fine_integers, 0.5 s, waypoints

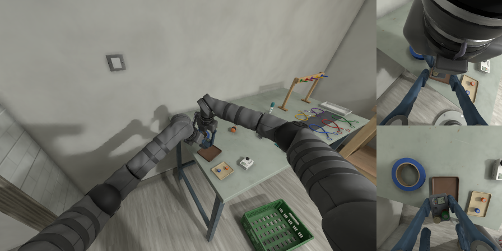R 653 -237 88, 8 -9 -99, -76 -64 0, 43. L 617 -195 123, 39 -48 -79, -77 -64 1, 58. Camera 105 -18 641, 78 -16 -60, -20 -98 0
65292,-23726,8814,27991,-13022,1703,4341,61722,-19457,12265,24746,-11514,8475,5800

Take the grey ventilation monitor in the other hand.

65290,-23732,8839,27997,-13024,1698,3355,62361,-20160,9298,24745,-11513,8523,5800
